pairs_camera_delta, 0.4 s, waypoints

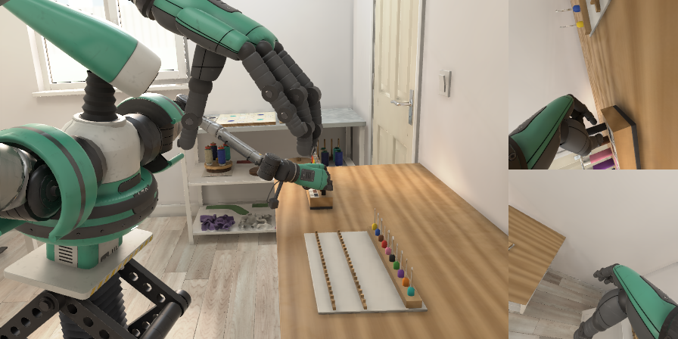R -8 -30 418, 5 96 28, 97 2 -26, 96, tips 15 -12 123, 21 106 124, 4 106 125, -13 107 122, -28 104 102. L 216 57 1400, 43 23 87, -89 -6 45, 9, tips 15 -30 125, 15 -63 126, 7 -44 66, -10 -41 59, -21 -40 54. Base. Camera 522, -5 -96 -28

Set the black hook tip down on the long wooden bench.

R: position x=+0 y=+0 z=+0 | L: position x=-21 y=-17 z=-59 grip=-1 thumb thumb_x=+0 thumb_y=-1 thumb_z=+0 index index_x=+0 index_y=+0 index_z=+0 middle middle_x=+0 middle_y=+0 middle_z=+5 ring ring_x=+0 ring_y=+1 ring_z=+7 little little_x=+0 little_y=+0 little_z=+4 | base forward=+0 left=+0 turn_left=+0.0
